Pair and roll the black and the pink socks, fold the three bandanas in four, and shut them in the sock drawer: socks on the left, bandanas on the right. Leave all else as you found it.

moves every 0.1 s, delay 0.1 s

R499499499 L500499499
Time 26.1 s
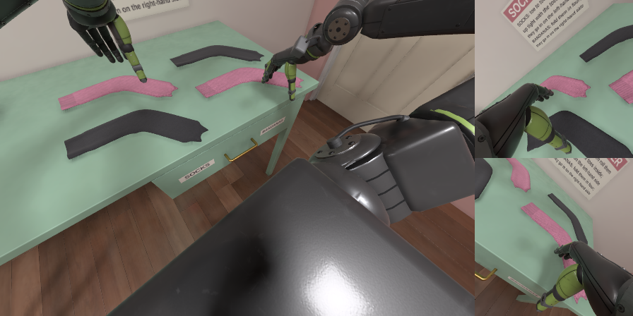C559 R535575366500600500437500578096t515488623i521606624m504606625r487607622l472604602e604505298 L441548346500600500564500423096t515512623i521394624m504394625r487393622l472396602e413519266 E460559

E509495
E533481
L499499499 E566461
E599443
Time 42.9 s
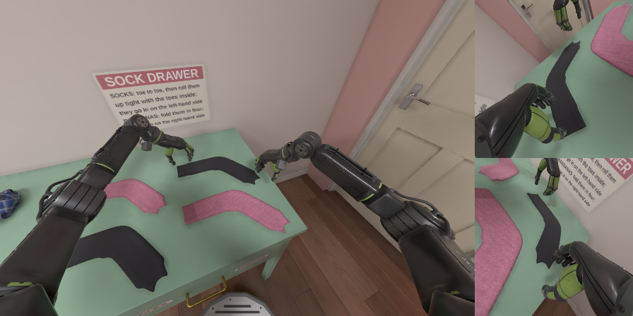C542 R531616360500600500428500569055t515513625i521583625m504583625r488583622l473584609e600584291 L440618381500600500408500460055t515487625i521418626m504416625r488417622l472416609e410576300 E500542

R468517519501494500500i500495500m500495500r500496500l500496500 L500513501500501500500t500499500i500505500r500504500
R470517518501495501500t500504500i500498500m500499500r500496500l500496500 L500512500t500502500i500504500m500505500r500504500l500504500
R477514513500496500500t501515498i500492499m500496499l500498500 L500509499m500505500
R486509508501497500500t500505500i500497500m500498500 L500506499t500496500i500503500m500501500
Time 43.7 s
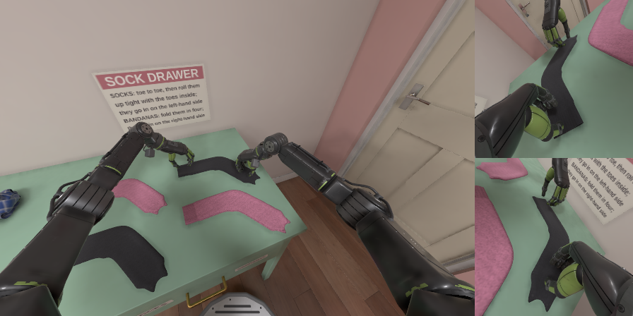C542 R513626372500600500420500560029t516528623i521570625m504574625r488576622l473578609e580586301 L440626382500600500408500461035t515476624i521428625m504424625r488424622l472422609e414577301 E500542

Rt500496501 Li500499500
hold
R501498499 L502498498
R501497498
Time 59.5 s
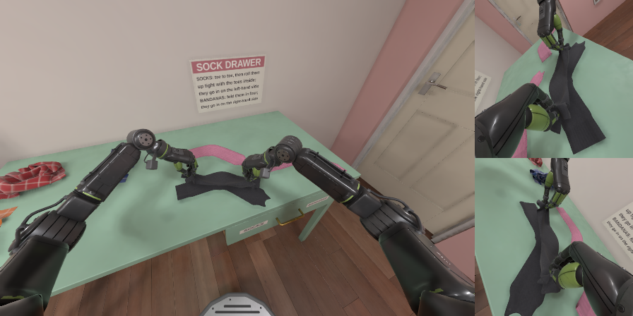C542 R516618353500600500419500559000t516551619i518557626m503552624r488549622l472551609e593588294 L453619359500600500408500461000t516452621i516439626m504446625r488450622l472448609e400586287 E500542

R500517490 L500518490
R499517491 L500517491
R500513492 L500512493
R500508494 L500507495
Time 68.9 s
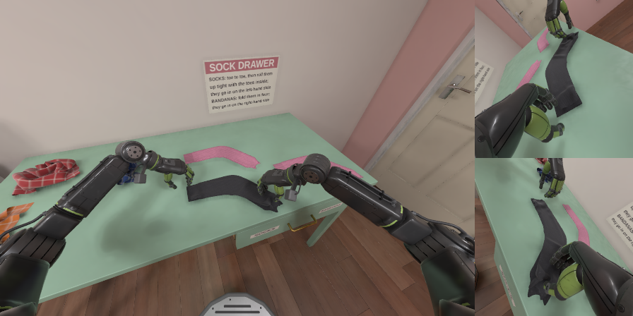C542 R534622338501600499422501563037t515521624i521572626m504573625r488573622l473575609e611588278 L447623351500600500408500461038t515480624i521427625m504427626r488427622l472424609e393589278 E500542

R523499488500502500500 B508514512
R523499488500503500500 B508514512
R522500488 B508514512
R522500488500502500500 B508513512
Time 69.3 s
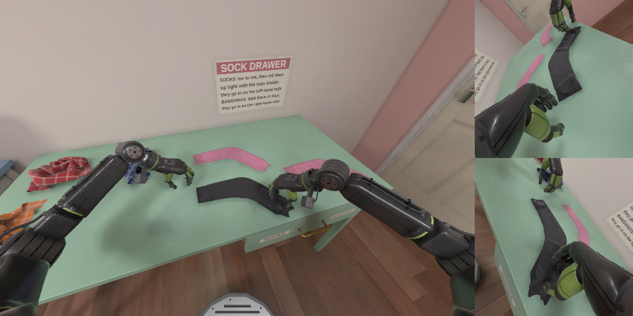C542 R544622333501600499425501566037t515521624i521572626m504573625r488573622l473575609e619585270 L447623351500600500408500461038t515480624i521427625m504427626r488427622l472424609e394589278 E500542

R522499488500502500500 B508513511
R520499488499502500500 B507512510
R519499489500502500500 B506512510
R517499490500502500500 B506511510
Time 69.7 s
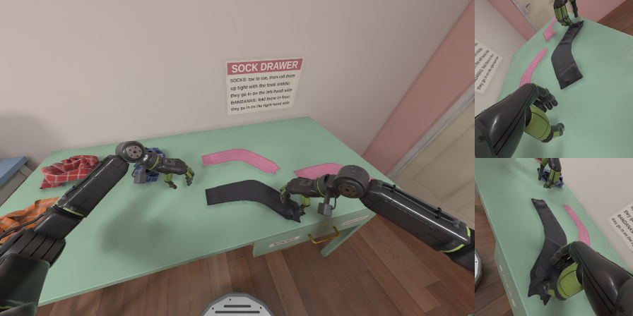C542 R552622328501600499426502567037t515521624i521572626m504573625r488573622l473575609e625580262 L447623351500600500408500461038t515480624i521427625m504427626r488427622l472424609e393589278 E500542

R514499491500502500500 B505509508
R512499493 B504507506
R510499493500501500500 B504506505
R508499495 B503505504
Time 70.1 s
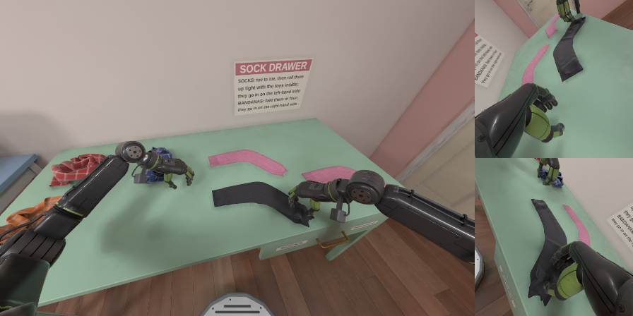C542 R559622324501600499428501569037t515521624i521572626m504573625r488573622l473575609e630575255 L447623351500600500408500461038t515480624i521427625m504427626r488427622l472424609e393589278 E500542

R505500497 B502503503
hold
hold
hold
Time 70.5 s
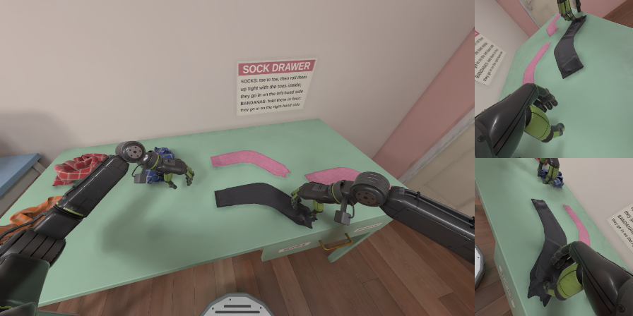C542 R561622323501600499428501570037t515521624i521572626m504573625r488573622l473575609e631573253 L447623351500600500408500461038t515480624i521427625m504427626r488427622l472424609e393589278 E500542

E493504
E472515
E447529
E432538
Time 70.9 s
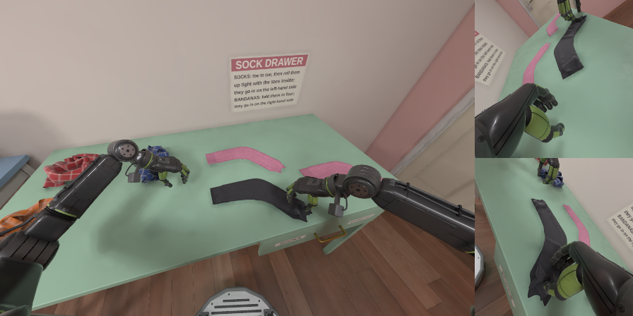C544 R555621328501600499424501565037t515521624i521572626m504573625r488573622l473575609e628572262 L439622348500600500410500455038t515480624i521427625m504427626r488427622l472424609e390588272 E496544

E438535
hold
hold
hold
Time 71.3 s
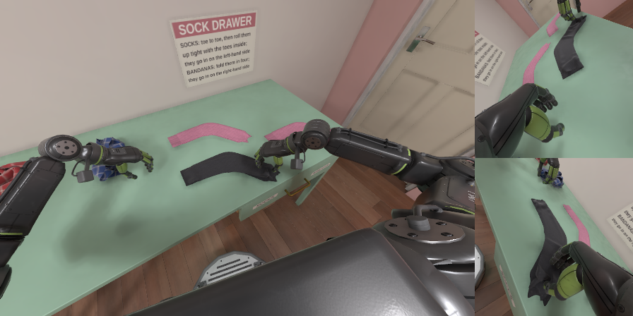C552 R530619340501600499411501545037t515521624i521572626m504573625r488573622l473575609e617570294 L413620332500600500424500436038t515480624i521427625m504427626r488427622l472424609e383585246 E483552

hold
hold
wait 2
R504503498
R507507496501499501500
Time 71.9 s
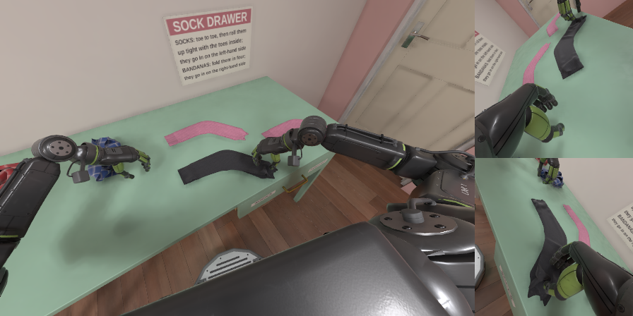C552 R529619340501600499410501544037t515521624i521572626m504573625r488573622l473575609e617570295 L412620331500600500424500435038t515480624i521427625m504427626r488427622l472424609e383585245 E482552

R507509495
R505510495501499501500
R503510497
R502510498
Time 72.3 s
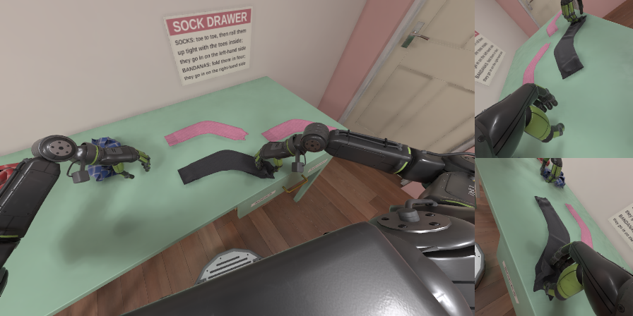C552 R531623338500600500410500543037t515521624i521572626m504573625r488573622l473575609e619568292 L412620331500600500424500435038t515480624i521427625m504427626r488427622l472424609e383585245 E482552

R501506498
hold
R500499499
hold
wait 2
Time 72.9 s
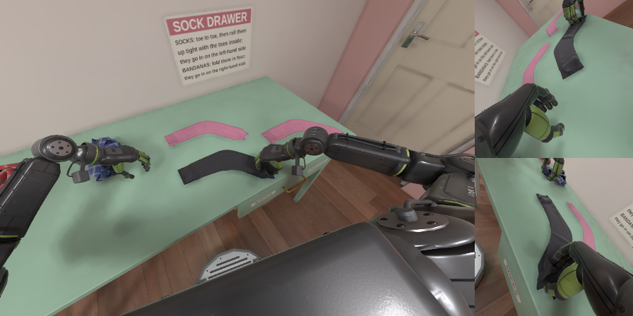C552 R532626338500600500410500543037t515521624i521572626m504573625r488573622l473575609e619568292 L412620331500600500424500435038t515480624i521427625m504427626r488427622l472424609e383585245 E482552

R499499499
R498499499
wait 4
R500500499
R500502500
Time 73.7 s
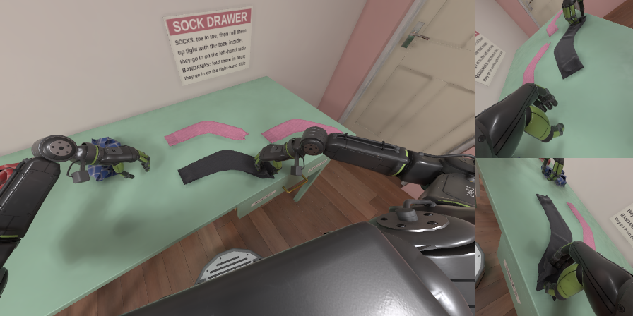C552 R531626338500600500410500543037t515521624i521572626m504573625r488573622l473575609e619569292 L412620331500600500424500435038t515480624i521427625m504427626r488427622l472424609e383585245 E482552

R500502499
R500502499
hold
R500501499i500501500
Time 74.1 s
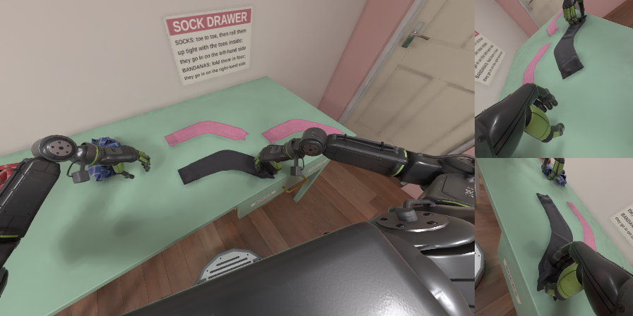C552 R531627338500600500410500543037t515521624i521572626m504573625r488573622l473575609e619569292 L412620331500600500424500435038t515480624i521427625m504427626r488427622l472424609e383585245 E482552

Rm500501500
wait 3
Rt501505499i500498499m500499500r500494499l500494500
R499501500t501514498i500493499m500497500
R498501500t502524494i500487498m500494499
R498501500t503530490i499483496m500492498r500497500l500498500
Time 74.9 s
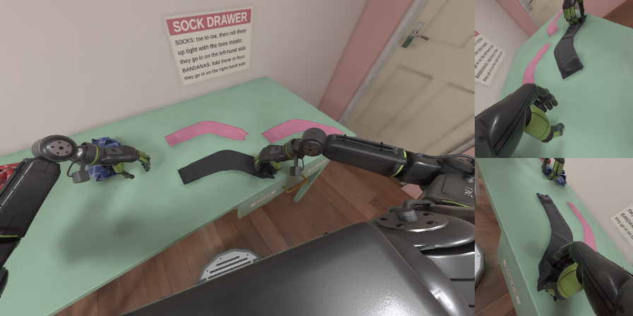C552 R531627339500600501410499543031t515525623i521571625m504571625r488569621l472571609e618570292 L412620331500600500424500435038t515480624i521427625m504427626r488427622l472424609e383585245 E482552

R498501500t503524491i499484496m500491498r500496500l500496500
R498501500i499488496m500492498r500495500l500494500
R498501500t502513494i500488496m500494499r500495500
R498501500t502514494i500487496m500494499r500496500l500495500
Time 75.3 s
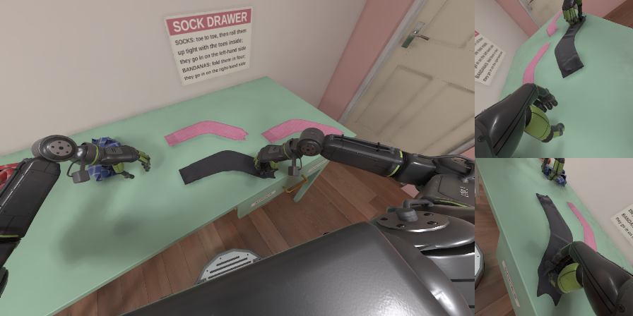C552 R530627339500600500410499543002t516545619i520561624m504563623r488564621l472566609e618571293 L412620331500600500424500435038t515480624i521427625m504427626r488427622l472424609e383585245 E482552

R498501500t502515493i500486496m500494499r500496500
R498501500t502516493m500494499l500497500
R498501501t502517492i499485495m501494498r500497500l500497500
R498501501i499484494m501493498r500497500
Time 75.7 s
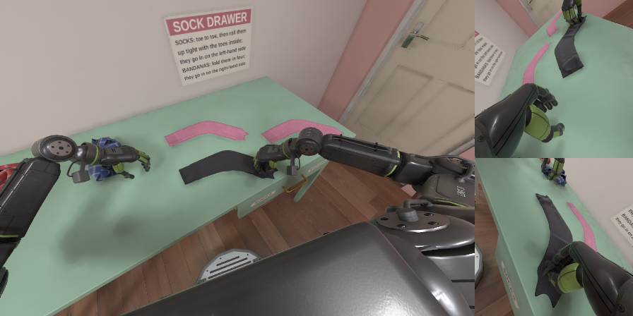C552 R529627339500600501410499543001t517545619i521560624m504560624r488559621l472561609e617572293 L412620331500600500424500435038t515480624i521427625m504427626r488427622l472424609e383585245 E482552

R497501500t502519491i499483494l500498500
R497501500m500493498l500498500
Rr500499500
Rt502520490i500482493m500493497r500499500
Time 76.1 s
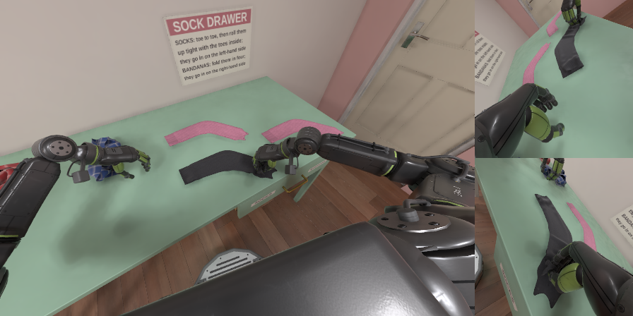C552 R528627340500600501410499543000t517545620i520560625m504559624r488556621l472559609e616573294 L412620331500600500424500435038t515480624i521427625m504427626r488427622l472424609e383585245 E482552

Rr500498500l501499500
Rm500493497
hold
Rl500499500
hold
Rt502521490
Rm501492497
R500501498
R500500498t501515494i499484495m501494498
R501499498t500510496i499487496m500495498r500499500
R501498498499499499500t500508497i499488496m500496498r500500501
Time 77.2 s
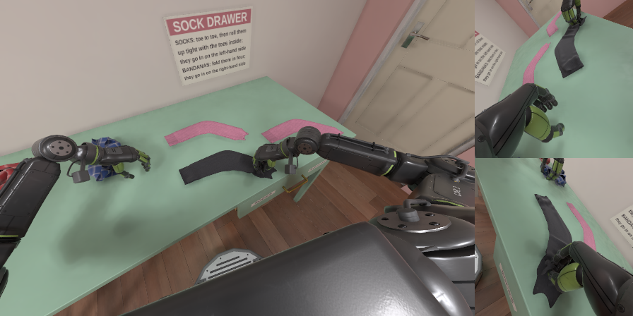C552 R528627340500600501410499543000t517545621i522560625m504559625r488554621l473556609e616573294 L412620331500600500424500435038t515480624i521427625m504427626r488427622l472424609e383585245 E482552

R501497497t499501500i499494498m500499500r500503501l500503500
R502497497500500500500t498489502i499502499m500504500r500509500l499509500
R502497498501500502500t498485503i500505500m500506501r500511500l500509500
R502497498501500503500t498482502i500510500m500509500r500511500l500507500
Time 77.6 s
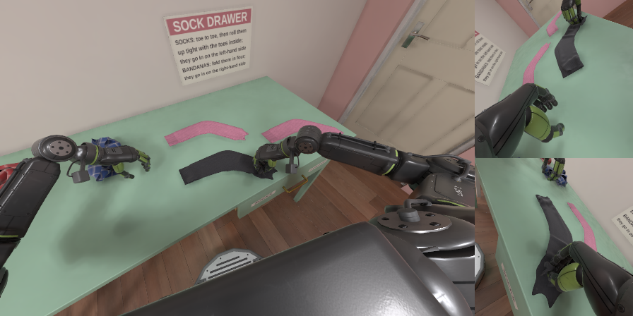C552 R528626339500600500409500542003t517542622i521559625m504560625r488557622l472559609e616572294 L412620331500600500424500435038t515480624i521427625m504427626r488427622l472424609e383585245 E482552

R503497498501500503500t499489501i500507500l501507500
R503498498501500502500t500492500i500507500m500507500r500507500l500508500
R502498498501500502500m500504500
R502498498501500503500t500495500i500505500m500505500r500506500l500507500
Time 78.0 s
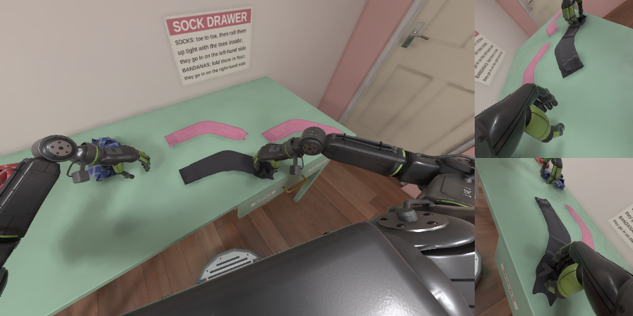C552 R529626339497600501409496542029t515525624i521569625m504569625r488569622l473570609e618570292 L412620331500600500424500435038t515480624i521427625m504427626r488427622l472424609e383585245 E482552

R502498498502500503500
R502501498501500502500
R501504498i500501500
R501505499
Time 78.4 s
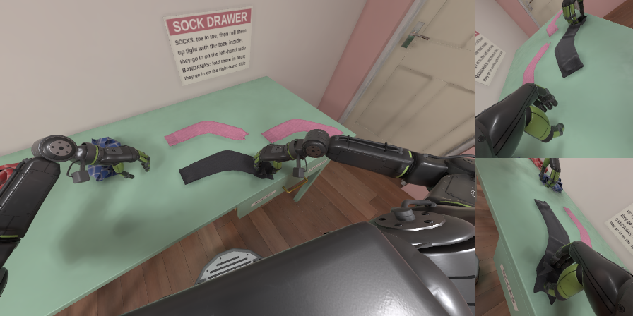C552 R530625338493600503410492542038t515521624i521573625m504573625r488574622l473576610e620568290 L412620331500600500424500435038t515480624i521427625m504427626r488427622l472424609e383585245 E482552

R500502499
hold
Rt500499501
Rt501499501
hold
R500501499t501498500
R500502499t501498500
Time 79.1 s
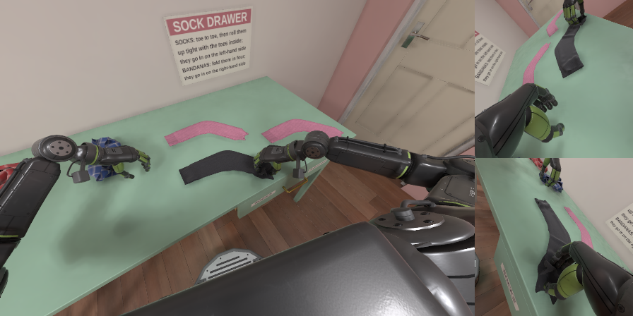C552 R530627338493600503410492542038t515521624i521574625m504574625r488575622l473576610e620568290 L412620331500600500424500435038t515480624i521427625m504427626r488427622l472424609e383585245 E482552

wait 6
Rt501498501
hold
hold
Rt501504500i500498500m500499500r500494500l500494500
R499502499t501513497i500494499m500497499
Rt502523494i500488498m500494499
R498502500t503531489i500484496m500491498r500497500l500497500
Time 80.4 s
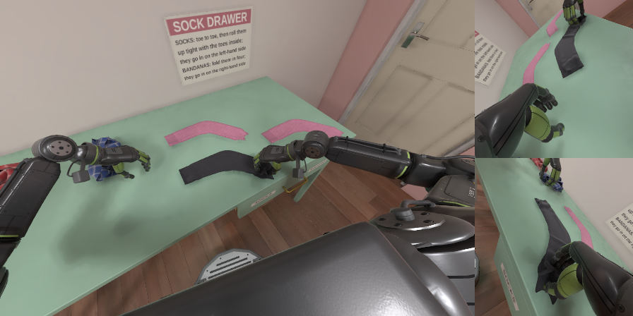C552 R530627339493600503410493542034t515523624i521572625m504573625r488570622l472572610e620569291 L412620331500600500424500435038t515480624i521427625m504427626r488427622l472424609e383585245 E482552

R498500500t503525490i499486496m500491498r500497500l500497500
R498500500t501515494i499490497m500492498r500495500l500495500
R499501500i499489497m500494499r500495500l500495500
R499501500t501507498i500490498m500496500r500495500l500495500
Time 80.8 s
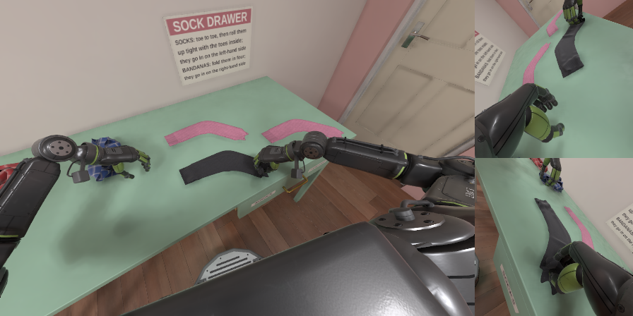C552 R529627339493600503410492542001t516547617i520562623m504563623r488566622l472568610e619570291 L412620331500600500424500435038t515480624i521427625m504427626r488427622l472424609e383585245 E482552

R498501500t502511495i500487496m500495499
R498502500t502513495i500487496m500494499r500497500l500497500
R498502500500500500500t502515493i500486495m500494498r500497500l500497500
R498502500
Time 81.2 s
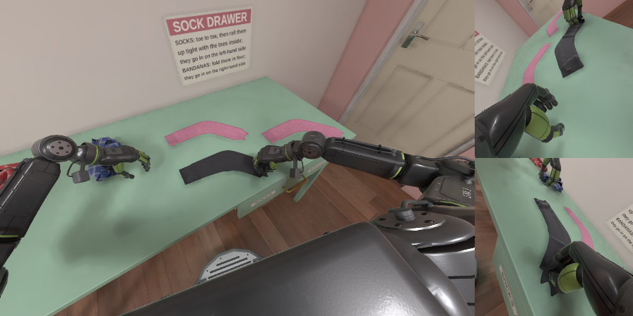C552 R528628339492600503410492542000t516546619i521561624m504561623r488561622l472563610e618571292 L412620331500600500424500435038t515480624i521427625m504427626r488427622l472424609e383585245 E482552

R498502500t502516493i499485495m500493498r500498500l500498500
R498502500
Rt502517492i499484494r500498500l500499500
R499502500m501493498l500498500
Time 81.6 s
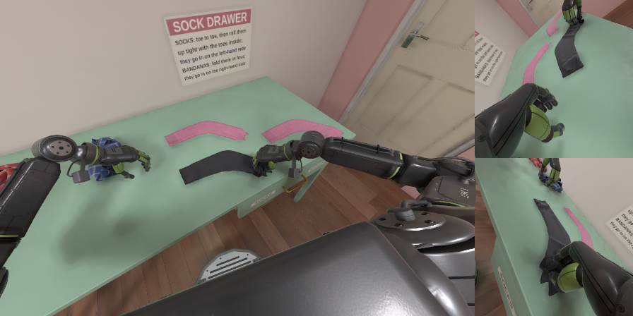C552 R527628340492600503410492542000t516546619i521561624m504560624r488559622l472560610e618571292 L412620331500600500424500435038t515480624i521427625m504427626r488427622l472424609e383585245 E482552

R499502500i499483494r500498500
Rt502518491
Rm500492497
Ri499483493r500499500l500499500
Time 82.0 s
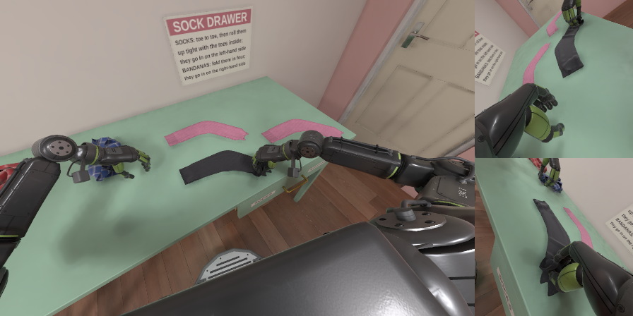C552 R527627340492600503410491542000t516546620i520560625m504559624r488556622l472558610e618572292 L412620331500600500424500435038t515480624i521427625m504427626r488427622l472424609e383585245 E482552

R500502499t503519491
Ri500482493m501492497
hold
R500501499499500498500t503519490r500499500
R499500499498500496500t502520490l501499500
R498497499497500493500
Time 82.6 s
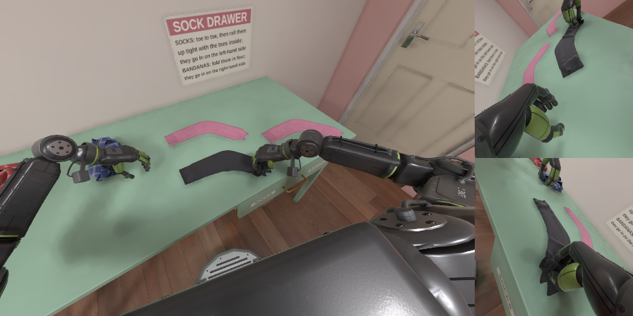C552 R527627340494600503410493542000t517546620i522561625m504559625r488555622l472557610e617572293 L412620331500600500424500435038t515480624i521427625m504427626r488427622l472424609e383585245 E482552

R497494500495500489500
R496492500494500486500i498481493m501491497r500499500
R495490501494500485500
R495491502494500485500m500490496l500499500
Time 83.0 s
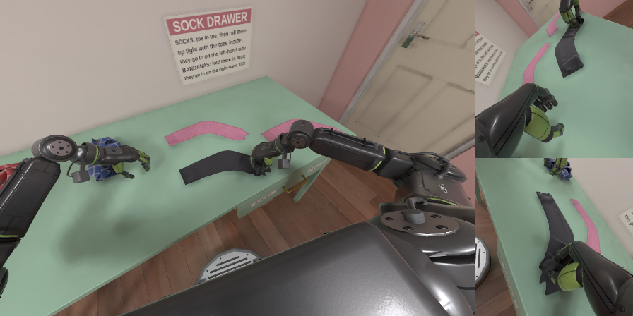C552 R526625340511599495410512542000t516546620i521561626m504559625r488554622l473556610e612576298 L412620331500600500424500435038t515480624i521427625m504427626r488427622l472424609e383585245 E482552

R495494502493500485500t503521489i499480492r500499500
R494496502493500486500t503522489
R493496502494500486500m501491496l500499500
R494496502494500486500i500480492r500499500
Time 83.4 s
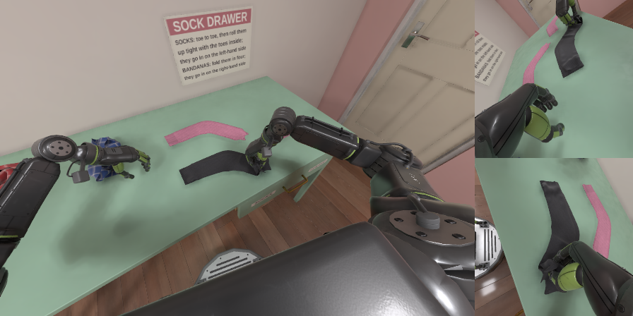C552 R525623341532594484415535540000t516546621i520560626m503558625r488553622l473555610e600579309 L412620331500600500424500435038t515480624i521427625m504427626r488427622l472424609e383585245 E482552

R494497502494500486500
R494498502494500485500
R494499502494499485500m501491496
R493500502493499486500i498480492
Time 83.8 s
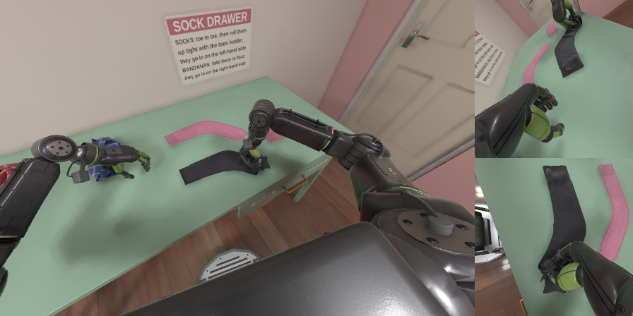C552 R523622342549584477424554536000t517546621i522560626m504558625r488553622l473555610e587580318 L412620331500600500424500435038t515480624i521427625m504427626r488427622l472424609e383585245 E482552

R493501502493500486500t502523488e470491516
R492503503494500486500m500491496e470486516
R492504503494500486500l500499500e469486514
R493506503494500486500r500499500e468488512
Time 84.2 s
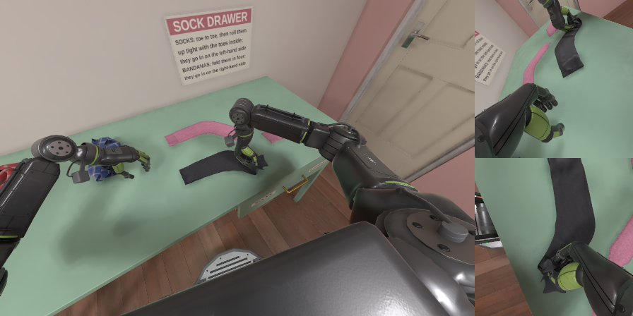C552 R520622343567566468440575528000t517546621i522560626m504557625r488553622l473555610e574576324 L412620331500600500424500435038t515480624i521427625m504427626r488427622l472424609e383585244 E482552

R493506503494500486500i498480492m501491496e467489510
R494505502495499488500e470491507
R496503501497499492500i497480492m501491496e478493504
R498503500498500496500t502525487e487496502
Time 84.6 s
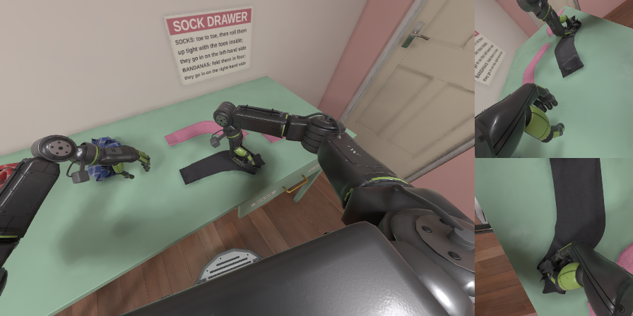C552 R518623344579549463456587521000t517545622i524559626m504556625r488552622l473554610e560571329 L412619331500600500424500435038t515480624i521427625m504427626r488427622l472424609e383585244 E482552

Ri497480492r500499500l500499500
Rm500492496
Rt503526486
Rm500491496l500499500
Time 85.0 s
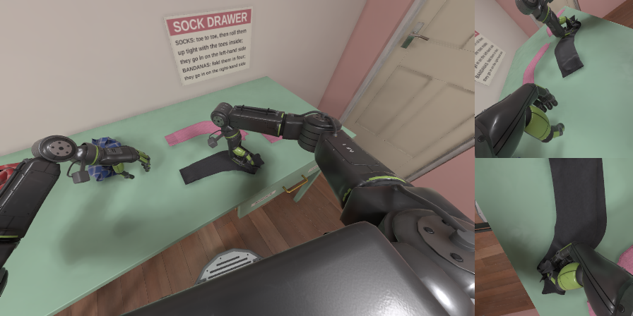C552 R517624345580547462457588521000t517544622i524558626m504555625r488551622l472553610e557570330 L412620331500600500424500435038t515480624i521427625m504427626r488427622l472424609e383585245 E482552

R501503499499500499500i496480492r500499500
Rt503527486
Rl500499500
Rt503528485i496480491m502492495r500499499
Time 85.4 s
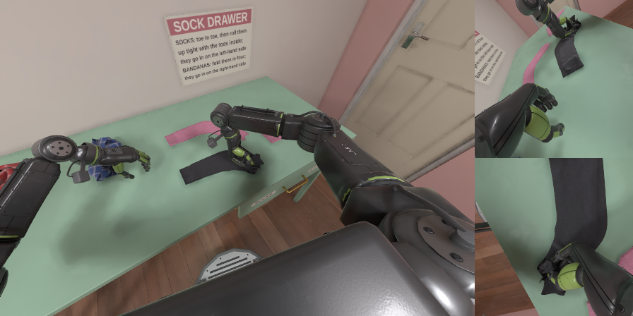C552 R517624345580547462458588520000t517544622i524557626m503553625r488550622l472552610e557570330 L412620331500600500424500435038t515480624i521427625m504427626r488427622l472424609e384585245 E482552

Rl500499500
R502501499r500499500
R500499499
R497497500m500491495e494494502
R492496502499499500500e488491503
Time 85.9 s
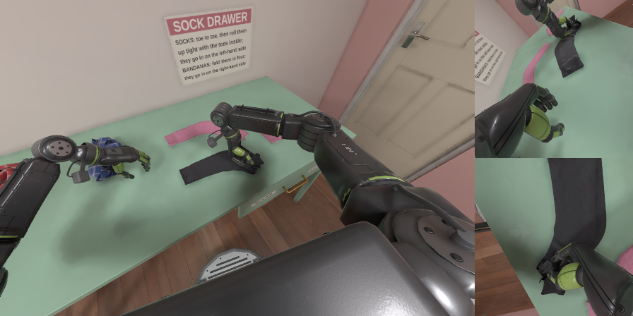C552 R517624345580547462458588521000t517544623i524557626m505554626r488549622l472551610e557570330 L412620331500600500424500435038t515480624i521427625m504427626r488427622l472424609e383585244 E482552

R492496502t502526487i496481492m500492496e489493502
R496496501t500515494i496488495m500496497r500504500l500503500e493493502
R500496500t498497500i497498498m500503499r500510500l500506500e498492502
R502495499t498490502i497502499m500505500l500509500e500492502
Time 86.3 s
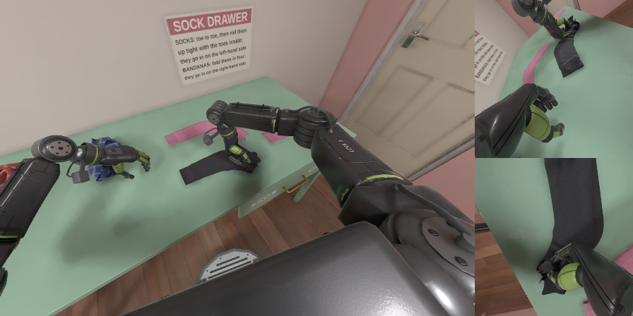C552 R514622346580546462458589519000t517544623i525557626m504555626r488549622l472551610e553566331 L412620331500600500424500435038t515480624i521427625m504427626r488427622l472424609e384585244 E482552

R503495498t499485502i498504499m501508500r500510500l500511500e502494501
R502495499t499486502i498506500m501507500r500506500e501493501
R499496500500500501500t500492500i499505500m500505500r500505500l500506500e497491502
R493495503501500503500t500498500m500501500r500503500e495487502
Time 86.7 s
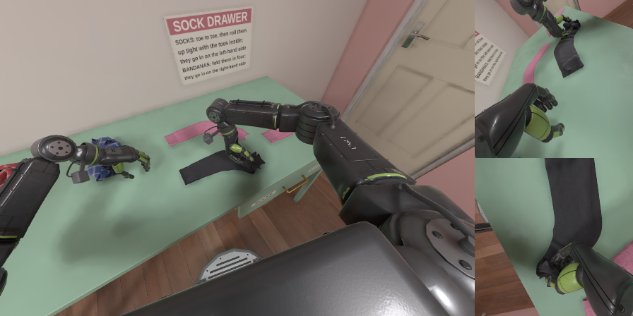C552 R514620346580546463458589520016t515531625i521561625m504562625r488561622l472563610e554563331 L412619331500600500424500435038t515480624i521427625m504427626r488427622l472424609e383585244 E482552

R489494505502500504500i501502500m500501500r500503500l500503500e491489502
R487493506502500504500e490492501
R489491505503500507500t500499500i500502500m500502500r500502500l500503500e499494501
R492488503505500511500
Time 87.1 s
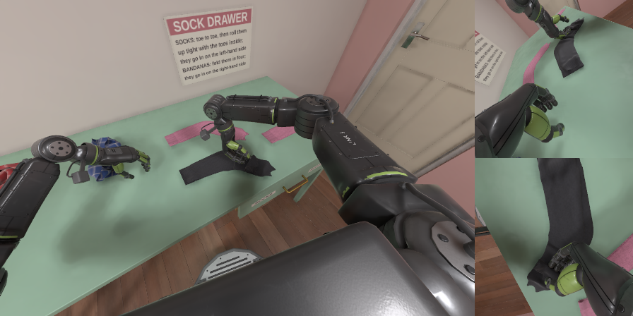C552 R510619348578551463454586521021t515529625i521565625m504564625r488565622l472567610e551558332 L412620331500600500424500435038t515480624i521427625m504427626r488427622l472424609e383585244 E482552

R496485502507501515500t500497500i500502500m500503500r500502500l500502500
R498484501507501516500m500502500r500502500
R499485501506500514500i500502500r500502500l500502500
R499489500504500510500
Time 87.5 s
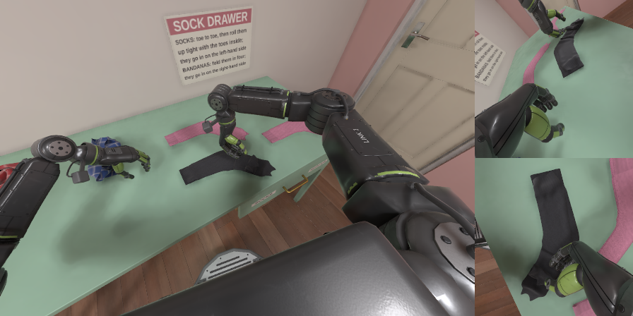C552 R506614349568566468440575528025t515527625i521566625m504567625r488567622l472569610e560555332 L412620331500600500424500435038t515480624i521427625m504427626r488427622l472424609e384585244 E482552

R499493500503500506500
hold
hold
hold
